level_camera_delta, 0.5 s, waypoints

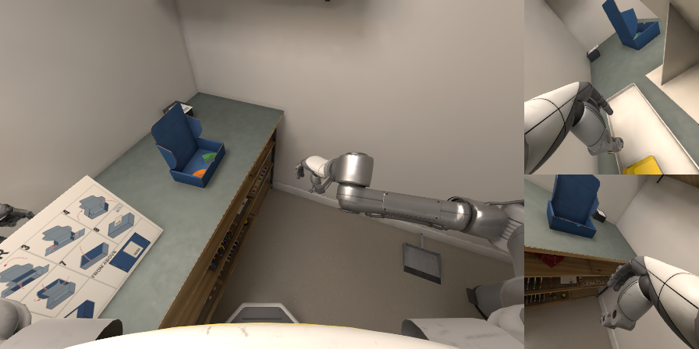R 157 551 417, -4 100 8, -43 -9 90, 51, tips 13 17 134, 25 84 135, 7 85 135, -11 43 71. L -753 582 251, 1 100 2, -31 2 -95, 32, tips 13 -18 134, 16 -84 135, 7 -47 80, -11 -44 72. Base. Head 0 50. Camera 702, 0 77 64, 100 0 0

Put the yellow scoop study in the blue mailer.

R500500500500500500501t499500500i500500500m500500500r500500500 L476560449499503500499t499500500i500500500m500500499r500500500 B500500500
